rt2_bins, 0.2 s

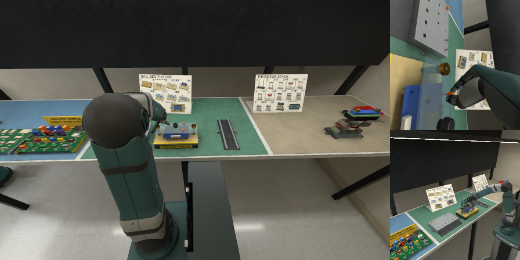R 93 -541 124, -41 -34 -85, 64 -76 0, 3, tips 16 35 124, 15 60 126, 7 45 63. Base. Head -92 43. Camera -62 90 648, -2 -73 -68, -100 3 0

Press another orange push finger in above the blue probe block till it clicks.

0 128 128 128 128 128 128 232 128 124 128 127 132 128 128 128 128 128 128 128 128 128
